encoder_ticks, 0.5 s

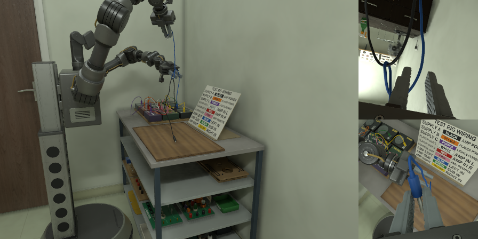R joints 161 32 -112 79 -71 53 -73, 491 -208 584, 43 48 -77, 74 -67 0, 14. L joints 117 14 -105 95 -8 6 115, 565 -151 367, 22 -92 -33, 97 23 0, 22. Torso joints 634. Base. Camera 39 -1516 501, 35 90 -26, 93 -36 0
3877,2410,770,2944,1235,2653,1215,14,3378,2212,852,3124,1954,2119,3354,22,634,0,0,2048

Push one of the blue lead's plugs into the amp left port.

3877,2411,770,2944,1236,2652,1215,0,3367,2190,855,3102,1952,2115,3351,0,634,0,0,2048
